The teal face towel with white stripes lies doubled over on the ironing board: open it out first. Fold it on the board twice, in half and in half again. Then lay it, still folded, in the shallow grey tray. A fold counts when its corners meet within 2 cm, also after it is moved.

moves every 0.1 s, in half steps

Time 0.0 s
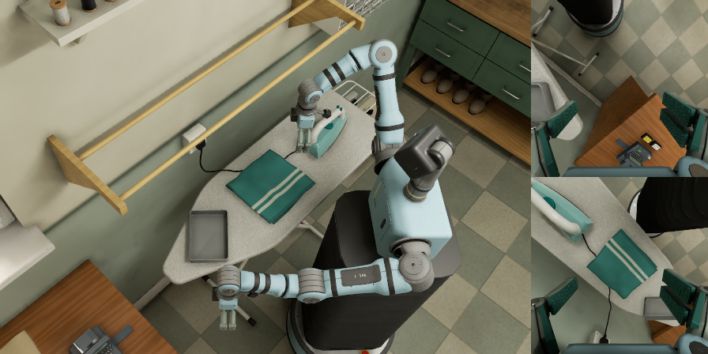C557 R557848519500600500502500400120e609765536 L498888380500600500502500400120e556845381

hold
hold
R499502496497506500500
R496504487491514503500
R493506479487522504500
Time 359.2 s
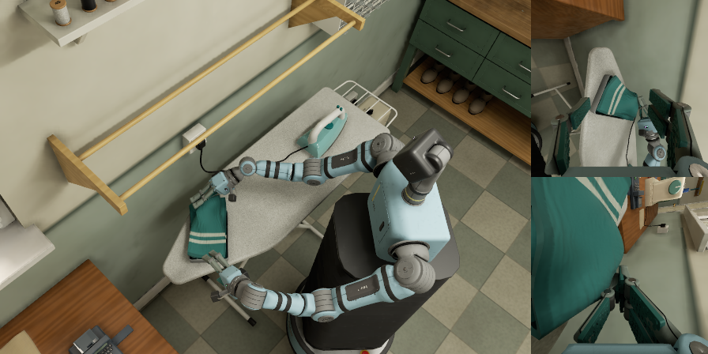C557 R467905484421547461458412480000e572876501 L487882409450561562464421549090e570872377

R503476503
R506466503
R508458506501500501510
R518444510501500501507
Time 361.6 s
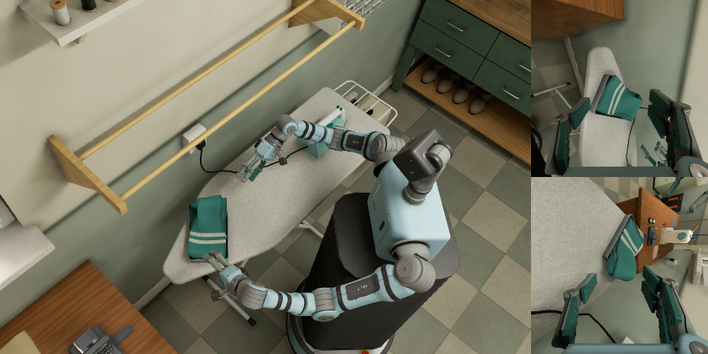C557 R513883498444565448453424455072e595875534 L487882410450561561464421549090e570872377

R442506404501502499484
R443508408501502499500
R444508409501502499480
R447512412501502499500
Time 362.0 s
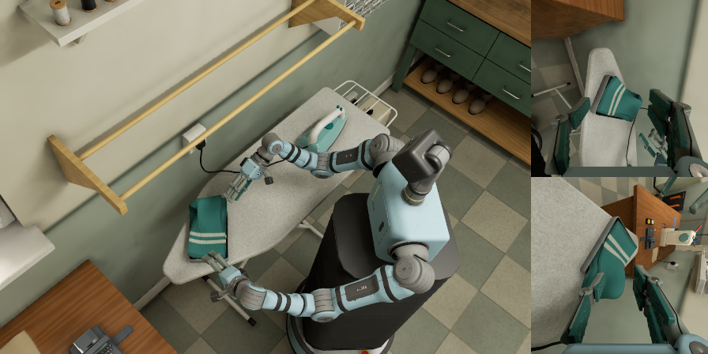C557 R501885479445566449451425455045e581881509 L487882409450561561464421549090e570872377

R446518414501502499483
R443530417
R443538422501502501485
R442544425501504501500
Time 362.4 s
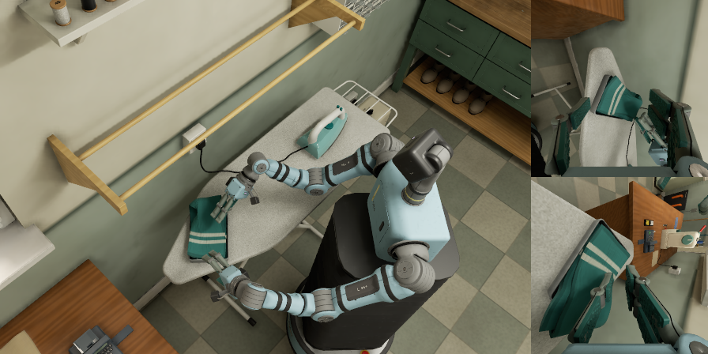C557 R489890462446567449450426455020e573878490 L487882409450561561464421549090e570872377

R441546426503504500486
R442548428
R446544435
R466528458
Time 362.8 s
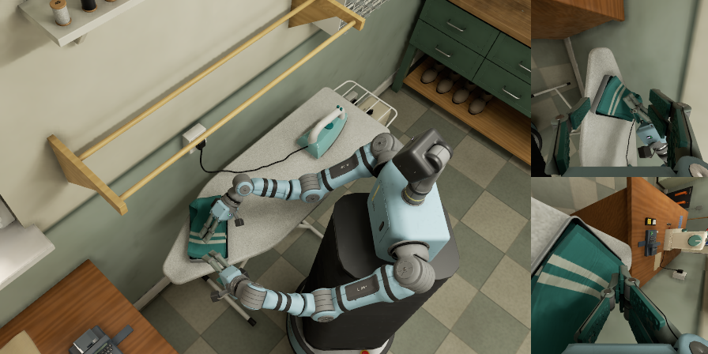C557 R476901445446568450449427455000e566869479 L487882409450561561464421549090e570872377

R488510484
hold
hold
hold
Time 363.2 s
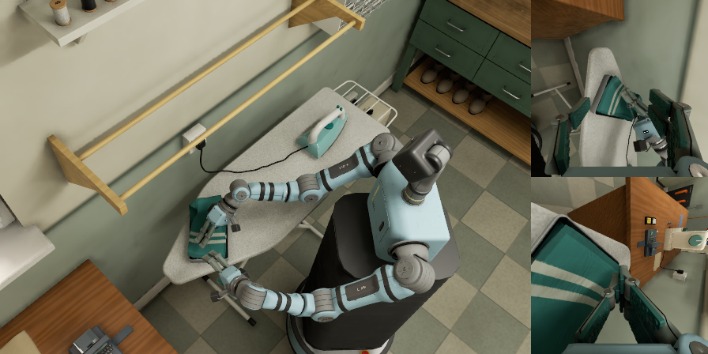C557 R474902443445568451449427455000e565868478 L487882409450561562464421549090e570872377

hold
R514502514499504501500 L502516520497506497474
R530500532497506503500 L505530540494512494460
R537502542498508504500 L507536551493514493460
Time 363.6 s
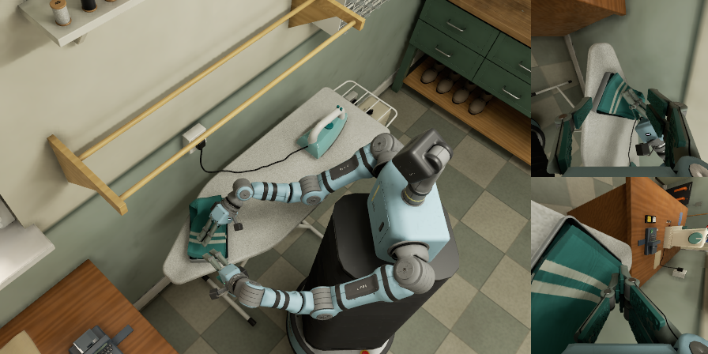C557 R477902446443567452449426457000e569873479 L487885413454563562464422552078e570872379

R539502543497508503500 L507534554490514493460
R539506541497506503500 L506536550490512493460
R536508535497504503500 L506538544493512493468
R535518531499504501500 L506540544493510493500
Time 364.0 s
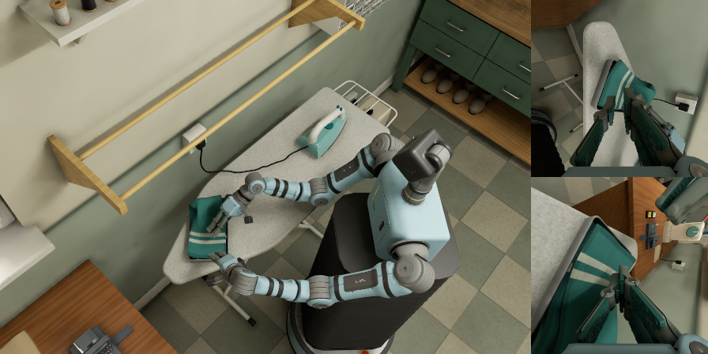C557 R485903454439565454449424460000e577882483 L488893424463569563466427559005e567869386

R532526528 L507542543493510496495
R519520517500500500500 L507542540492508497500
R508508509 L506544538492508497500
L505540534
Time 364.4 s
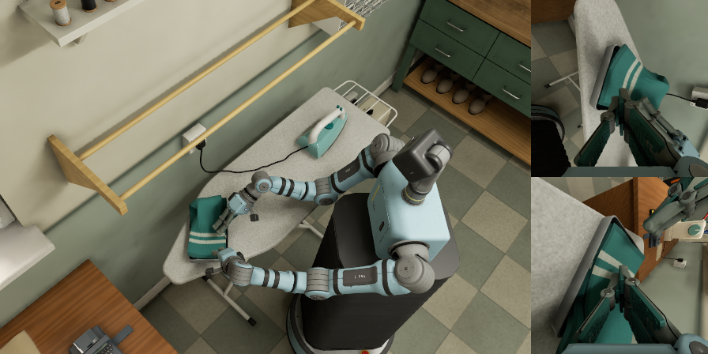C557 R489906458439564454449423461000e582885486 L489902432470573561468432565000e566867392

L504538524496504498500
L504532516
L501526507
L501514504
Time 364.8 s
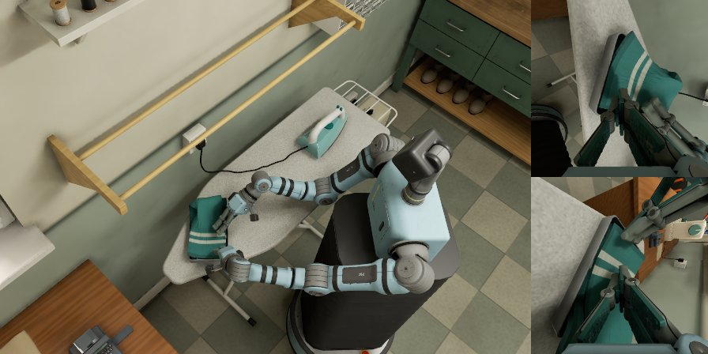C557 R489906458439564454449424461000e582885486 L490909436472574561468433567000e566866395

hold
L500500500
hold
hold
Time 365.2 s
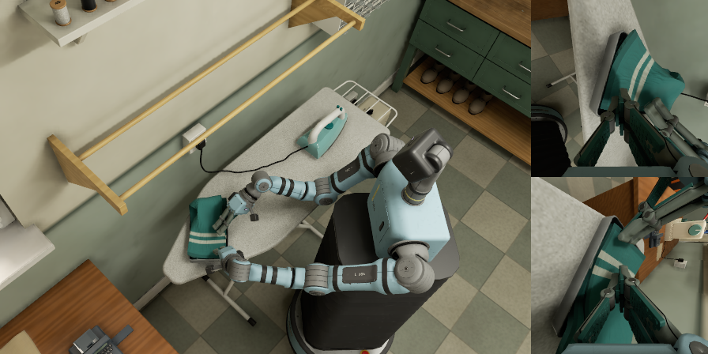C557 R489906458439564454449423461000e582885486 L490910437472574561468433567000e566866395

hold
L500500500
L499502501
L499502501
L500504500
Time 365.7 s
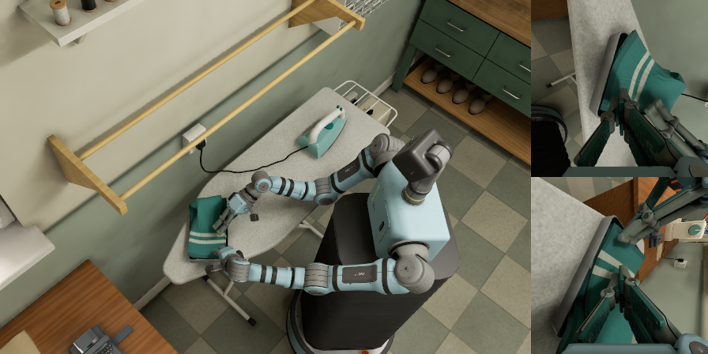C557 R489906458439564454449423461000e582885486 L490910437471574561468433567000e566865395

L500504500
L500504500
L500504500
L501504499
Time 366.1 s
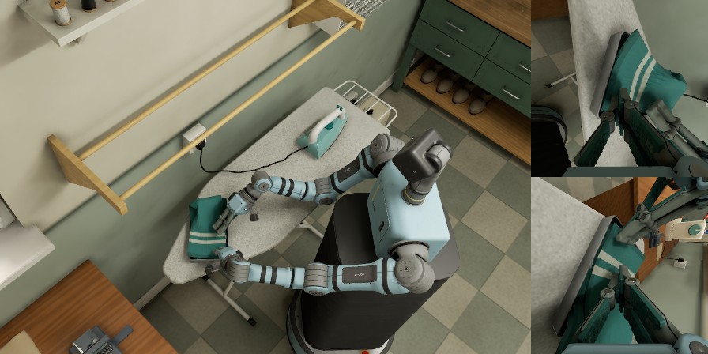C557 R489906458439564454449423461000e582885486 L490911437472574561468433567000e566865395

L501504499
L500504500
L500506500
L500504500
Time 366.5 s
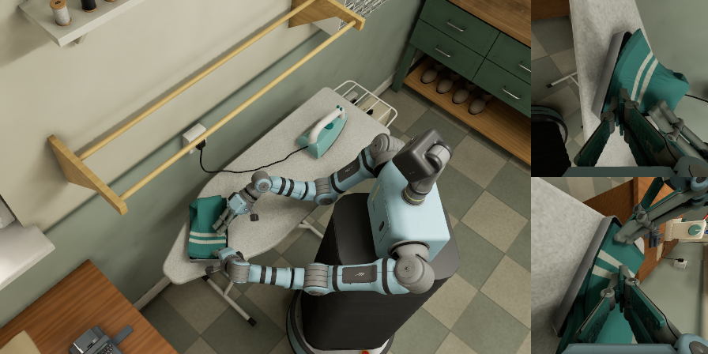C557 R489906458439564454449423461000e582885486 L490912437472574561468433567000e566865395

L500504500
L500504500
L500504500
L500504500
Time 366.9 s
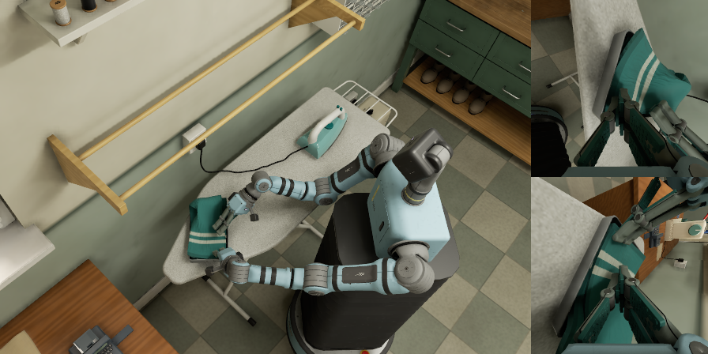C557 R489906458439564454449423461000e582885486 L490913437472574561468433567000e566865394

L500504500
L500504500
L500504500
L500506500
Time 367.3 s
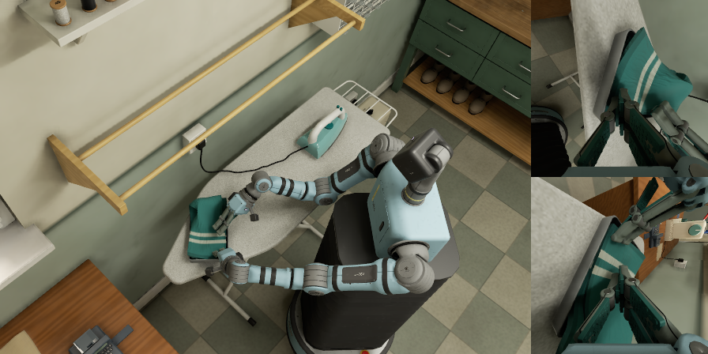C557 R489906458439564454449423461000e582885486 L490914437471574561468433567000e565865394

hold
L501504499
L500500500
hold
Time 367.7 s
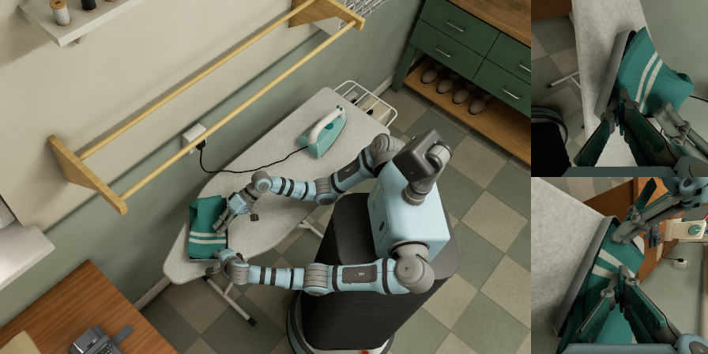C557 R489906458439564454449423461000e582885486 L490914437471574561468433567000e565865394

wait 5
R500502497
R502506496
R500510494
R502512493
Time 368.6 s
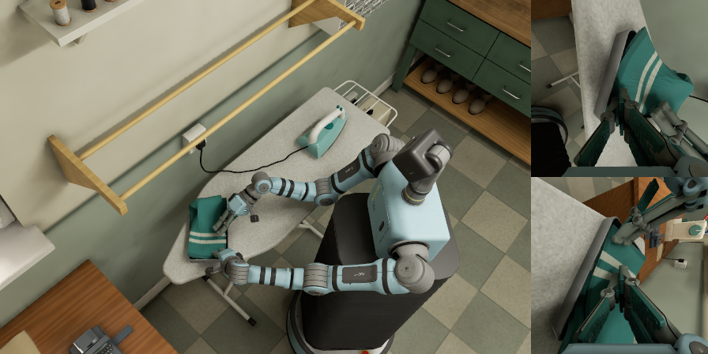C557 R489907457439564454449423461000e582885485 L490914437471574561468433567000e565865394

R502510493
R503510494
R500510494
R500510494
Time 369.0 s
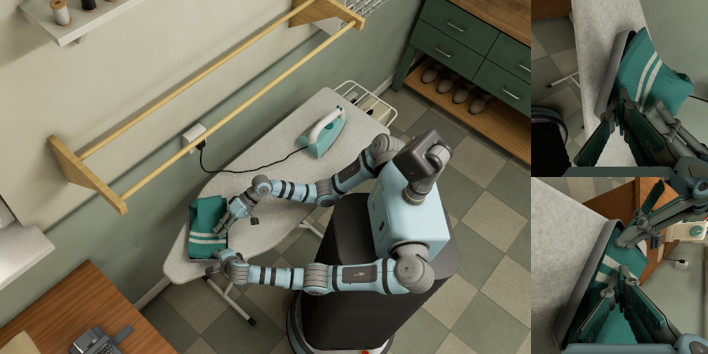C557 R489910456439564454449423461000e583886484 L490914437471574561468433567000e565865394

R500506497
R500504500
R500504500
R500504500
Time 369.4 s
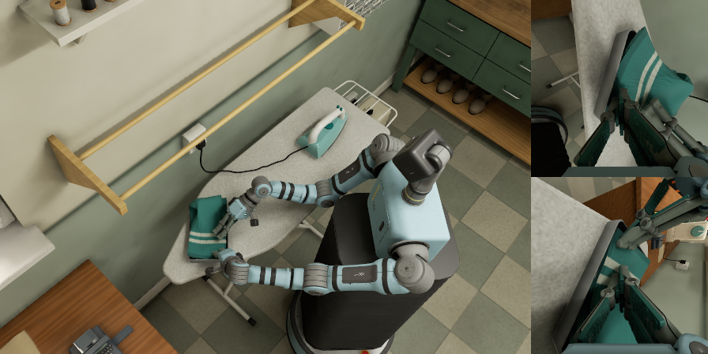C557 R489911455439564454449423461000e583886484 L490914437471574561468433567000e565865394

R500506500
hold
R501504501
R501504501
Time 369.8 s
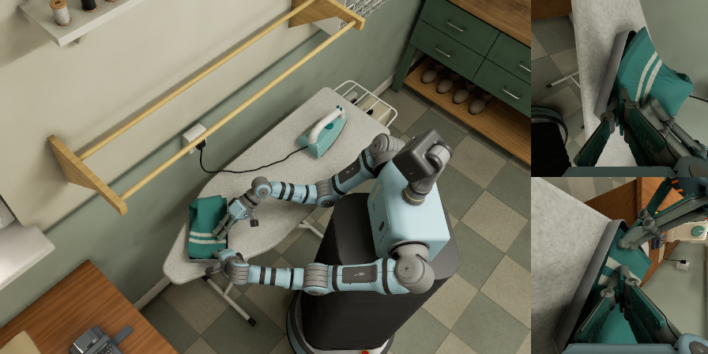C557 R489912455439564454449423461000e583886484 L490914437471574561468433567000e565865394

R500506500
R500506500
R500504500
R500504500
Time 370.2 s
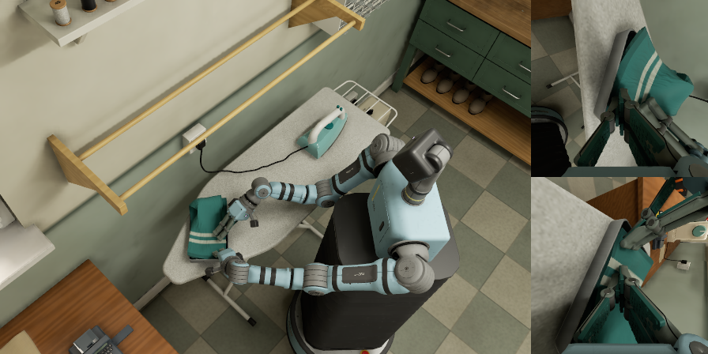C557 R489913455439564454449423461000e584886484 L490914437471574561468433567000e565865394

R500504500
R500504500
R500506500
R500506500
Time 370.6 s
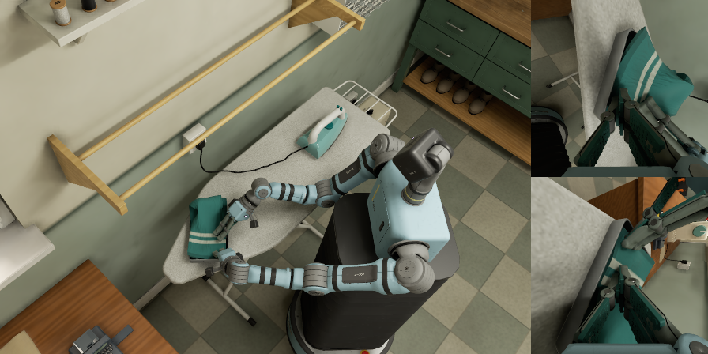C557 R489914455439564454449423461000e584886484 L490914437471574561468433567000e565865394

R500506500
R500498500
hold
hold
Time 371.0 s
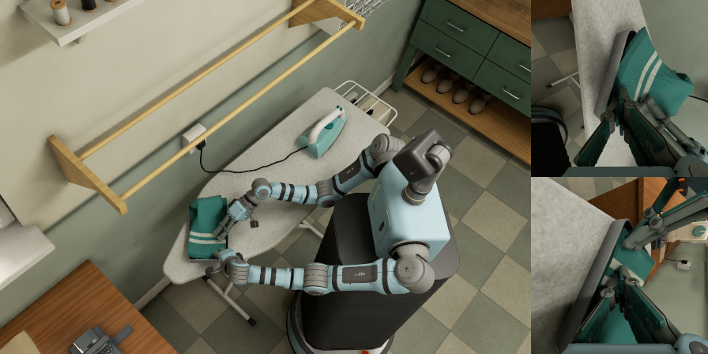C557 R489914455439564454449423461000e584886484 L490914437471574561468433567000e565865394

hold
hold
hold
R500486500500498500500 L500488500
R500472503 L500478503
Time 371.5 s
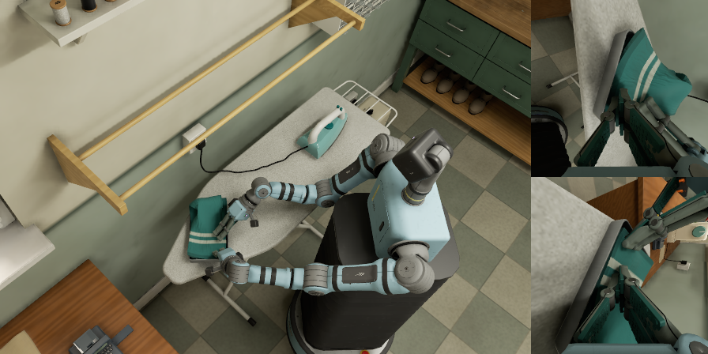C557 R489912455439564454449423461000e584886484 L490913437471574560468433567000e565865394

R500468520 L500482520
R499474534 L499494534
R499484528 L499504528
L500510511
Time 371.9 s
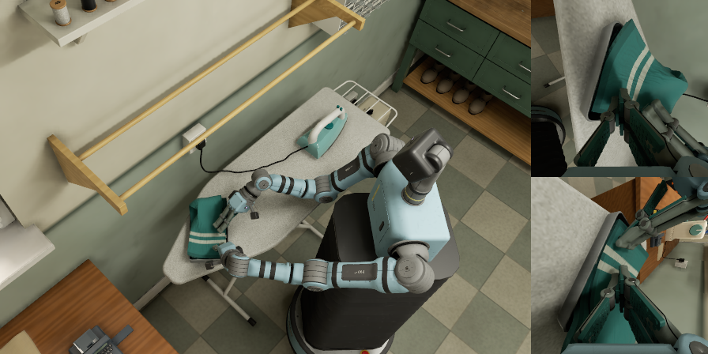C557 R489908460439564454449424461000e582886488 L489912441472574560468433567000e565863397

R500500500 L501514501
L500514497
hold
hold
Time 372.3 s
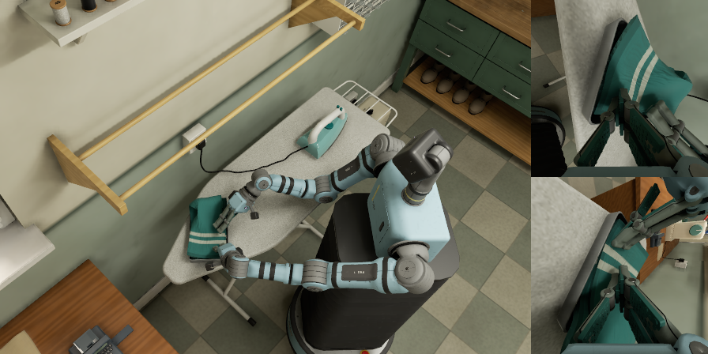C557 R489908460439564453449423461000e582886488 L489914441471574561468433567000e565863397

hold
hold
hold
L500490500
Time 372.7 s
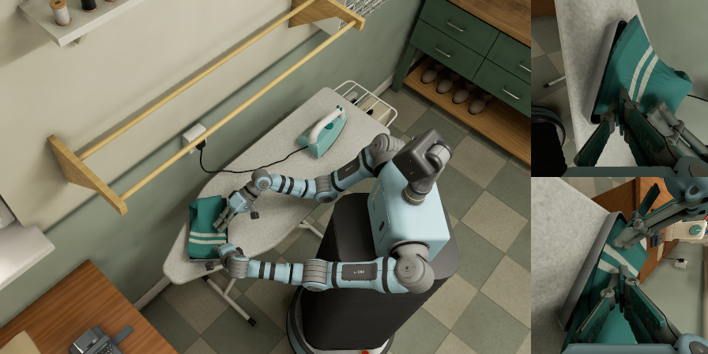C557 R489908460439564453449423461000e582886488 L489914441471574561468433567000e565863397

L501482499
L502484490
L502494482
L500504483
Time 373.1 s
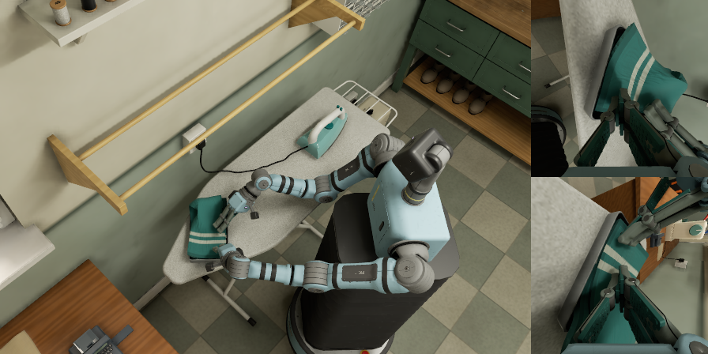C557 R489908460439564453449423461000e582886488 L490912439471574560468433567000e566864396

L500512492
L500514497
L500514500
hold
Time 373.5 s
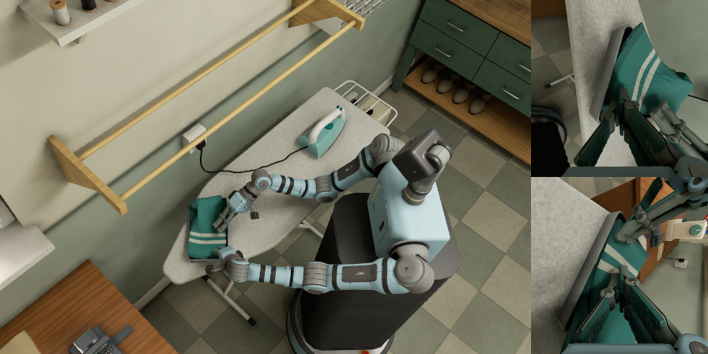C557 R489908460439564453449423461000e583886488 L490915438472574561468433567000e565864395

hold
hold
hold
hold
R503492509 L500486500
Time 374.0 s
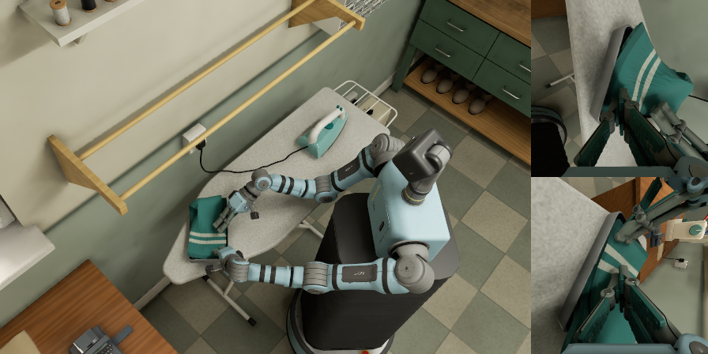C557 R489908460439564453449423461000e582886488 L490914438472574561468433567000e565864395

R505482517 L500472506
R504478521 L498476535
R504480518 L493490562
R502488514 L493506551
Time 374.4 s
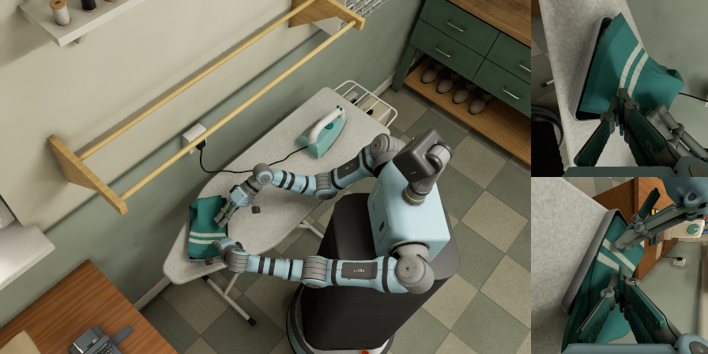C557 R490904464439564454449423461000e582885491 L489911445472574561468433567000e564861399

R501496507 L495514521
L499518501
L500518497
L500512497
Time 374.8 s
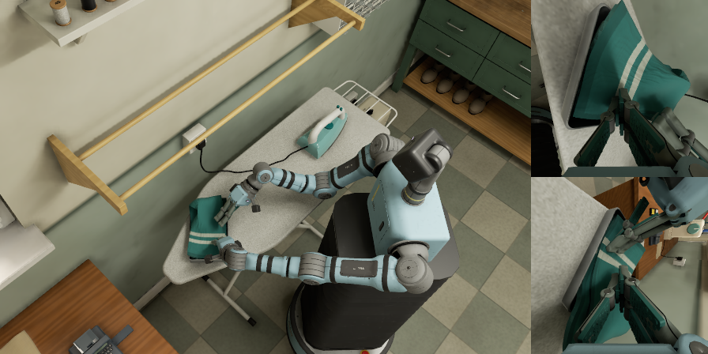C557 R490903465439564453449423461000e582885492 L488914448472574561468433567000e562856400

hold
hold
hold
hold
hold
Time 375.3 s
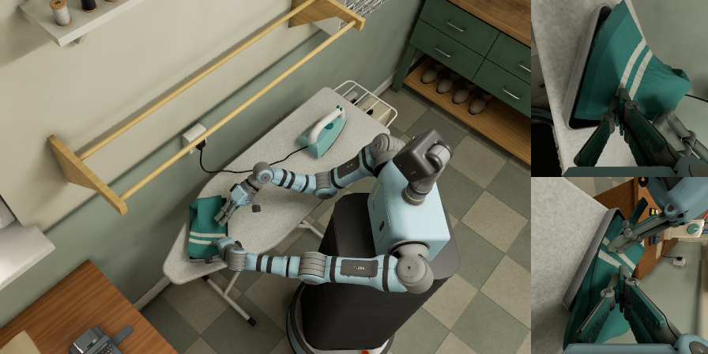C557 R490903465439564453449423461000e582885492 L488914447471574561468433567000e561856400

hold
hold
hold
R497500500
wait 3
L500502500500498500500
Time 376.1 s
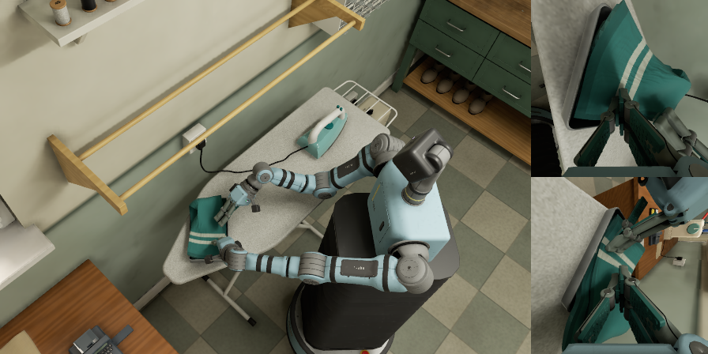C557 R490903465439564453449423461000e582885492 L488914447471574561468433567000e561856400

L500500500
hold
hold
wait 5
L501498499
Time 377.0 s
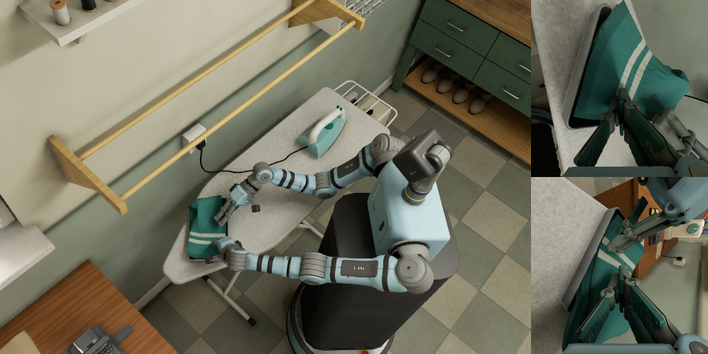C557 R490903465439564453449423461000e582885492 L488914447471574560468433567000e562857400

L501498499499502499500
L500498500
hold
hold
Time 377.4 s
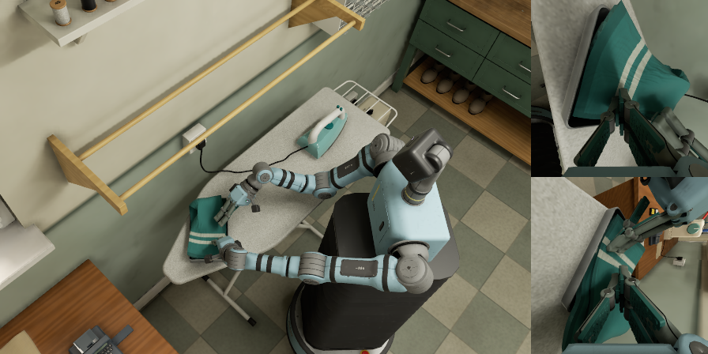C557 R490903465439564453449423461000e582885492 L488914447472575560468433567000e561856400

hold
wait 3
L501500499
L501498499
L501498499501500501500
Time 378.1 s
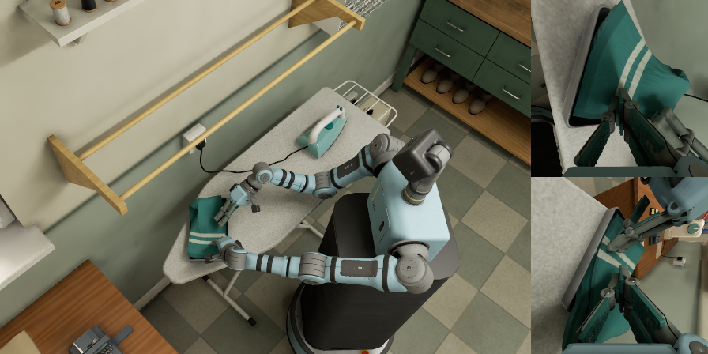C557 R490903465439564453449423461000e582885492 L489913447472575560468433567000e562857400

L500498500
hold
hold
hold
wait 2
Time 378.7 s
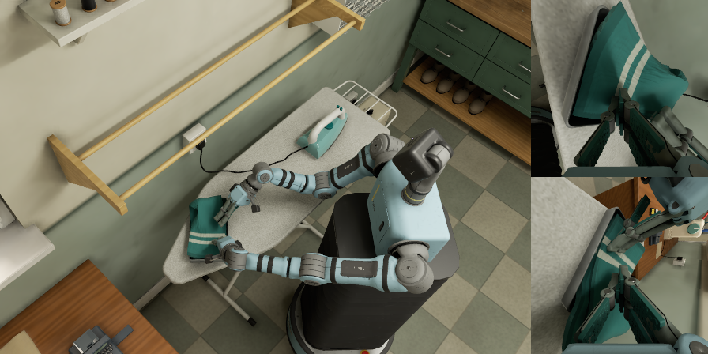C557 R490903465439564453449423461000e582885492 L488913447471574561468433567000e562858400

L500488500
L502478493
L505482462497500500500
L509494431
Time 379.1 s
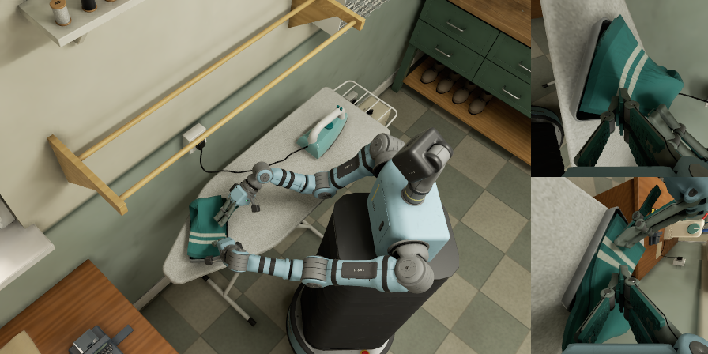C557 R490903465439564453449423461000e582885492 L489910444471575560468433568000e564861399

L509510442500500500500
L505518473
L500514497
hold
